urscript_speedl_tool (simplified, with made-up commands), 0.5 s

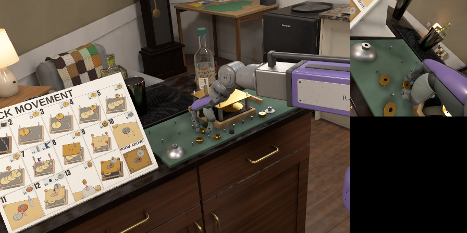R 24 571 1025, 0 100 1, -80 -1 60, 17, tips 15 31 122, 23 63 123, 6 63 123, -9 30 73, -17 31 64. Base. Camera 599, -5 45 89, 99 12 0

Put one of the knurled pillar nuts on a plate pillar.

speedl(in_tool([-0.016, 0.004, -0.047, 0.00, 0.00, -0.04]), a=5)
rq_move(249)
set_thumb([0.000, 0.000, 0.000])
set_index([0.000, 0.000, 0.000])
set_middle([0.000, 0.000, 0.000])
set_ring([0.001, -0.003, -0.010])
set_little([0.000, -0.001, -0.008])
set_base([0.000, 0.000, 0.000])
